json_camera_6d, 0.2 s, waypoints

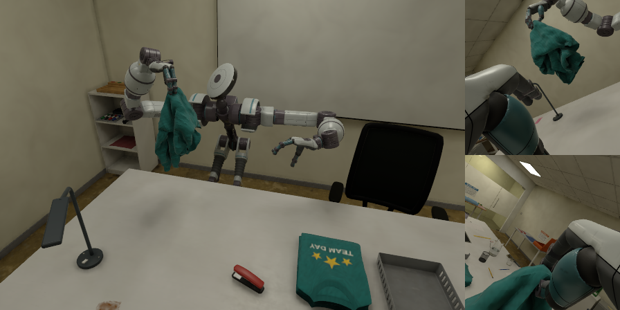R -274 -291 1274, 28 96 -2, 43 -14 -89, 1, tips 23 50 151, 28 72 155, 6 71 155. L 270 13 1457, -64 73 24, 74 50 46, 119, tips 22 14 152, 30 -130 154, 6 -130 154. Base. Camera 1051, 1 -87 -49
{"right": {"position": [-0.274, -0.291, 1.274], "rotation": [0.860, -0.241, 0.450, 0.427, -0.144, -0.893], "gripper": 0.001, "thumb": [0.023, 0.050, 0.151], "index": [0.028, 0.072, 0.155], "middle": [0.006, 0.071, 0.155]}, "left": {"position": [0.270, 0.013, 1.457], "rotation": [-0.214, -0.469, 0.857, 0.737, 0.499, 0.457], "gripper": 0.119, "thumb": [0.022, 0.014, 0.152], "index": [0.030, -0.130, 0.154], "middle": [0.006, -0.130, 0.154]}, "base": [0.000, 0.000, 0.000]}

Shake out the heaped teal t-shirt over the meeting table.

{"right": {"position": [-0.273, -0.285, 1.279], "rotation": [0.857, -0.246, 0.452, 0.429, -0.144, -0.892], "gripper": 0.000, "thumb": [0.025, 0.076, 0.140], "index": [0.029, 0.049, 0.145], "middle": [0.006, 0.059, 0.149]}, "left": {"position": [0.271, 0.012, 1.458], "rotation": [-0.213, -0.468, 0.857, 0.737, 0.499, 0.456], "gripper": 0.119, "thumb": [0.022, 0.014, 0.152], "index": [0.030, -0.130, 0.154], "middle": [0.006, -0.130, 0.154]}, "base": [0.000, 0.000, -0.001]}
